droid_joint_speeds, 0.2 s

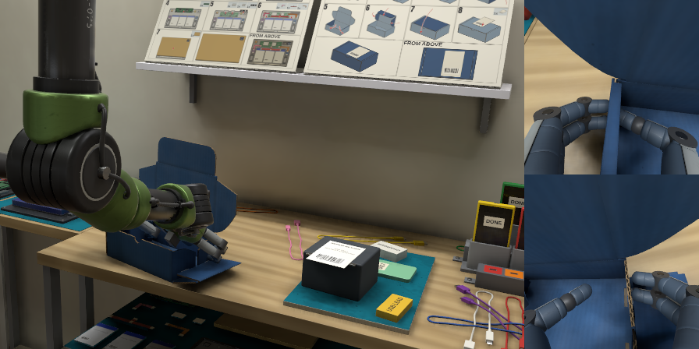R joints -12 -12 85 67 -40 43, 500 -68 855, 70 11 -70, 4 -99 -12, 48, tips 0 -33 130, 12 33 131, -12 32 131. L joints -7 -10 82 61 -41 40, 517 113 838, 72 -1 -69, -3 -100 -2, 4, tips 0 11 127, 12 -10 129, -12 -10 130. Torso joints 774. Base. Camera -387 -789 1308, 81 53 -24, 56 -83 5

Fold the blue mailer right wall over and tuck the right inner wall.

[-0.06, 0.00, -0.01, -0.08, 0.12, 0.04, 0.62, 0.000, 0.000, 0.000, 0.000, 0.000, 0.000, 0.000, 0.005, 0.003, 0.00, 0.00, 0.00, 0.00, 0.00, 0.00, 1.00, 0.000, 0.000, 0.000, 0.000, 0.000, 0.000, 0.000, 0.000, 0.000, 0.000, 0.000, 0.000, 0.00]
